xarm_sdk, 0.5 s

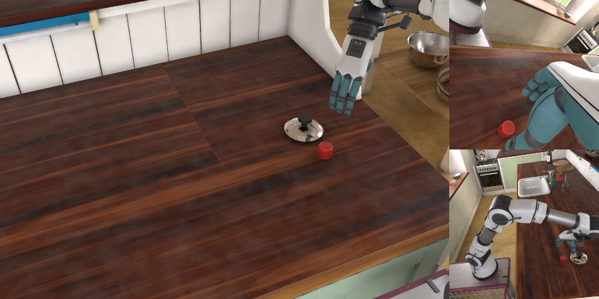R 207 -613 162, 0 0 -100, 76 66 0, 74, tips 15 3 125, 21 91 126, 4 91 126, -12 92 122. Camera 824 108 828, -29 -68 -67, -92 39 0
arm.set_servo_cartesian([207.2, -613.0, 161.8, 179.9, 0.0, 130.9])
arm.set_gripper_position(653)
arm.move_thumb(14.7, 2.6, 124.6)
arm.move_index(21.0, 91.4, 125.7)
arm.move_middle(3.9, 91.3, 125.5)
arm.move_ring(-12.4, 91.9, 121.7)

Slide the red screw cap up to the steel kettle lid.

finish()
